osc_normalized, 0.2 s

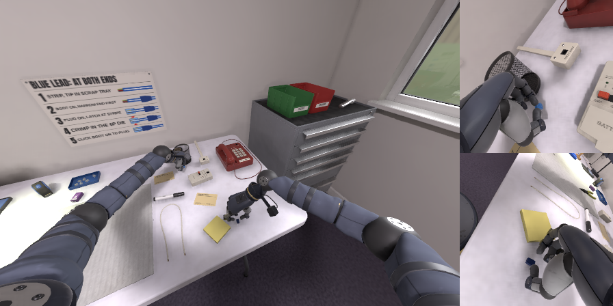R 463 76 751, 0 0 -100, -42 91 0, 10, tips 18 29 106, 18 65 107, 6 44 74, -10 40 66, -22 39 60. L 678 428 766, 8 1 -100, -98 -16 -9, 0, tips 18 -35 106, 19 -55 108, 7 -45 65, -10 -42 58, -22 -41 52. Base. Head 14 37. Camera 134 22 1340, 77 20 -60, 25 -97 0

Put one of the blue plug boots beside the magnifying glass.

[0.000, -0.001, -0.054, 0.000, 0.000, 0.000, 0.78, 0.000, 0.000, 0.000, 0.000, 0.000, 0.000, 0.000, 0.000, 0.000, 0.000, 0.000, 0.000, 0.000, 0.000, 0.000, 0.000, 0.000, 0.000, 0.000, 0.000, 0.000, 0.99, 0.000, 0.000, 0.000, 0.000, 0.000, 0.000, 0.000, 0.000, 0.000, 0.000, 0.000, 0.000, 0.000, 0.000, 0.000, 0.000, 0.000, 0.000, 0.000, 0.000]
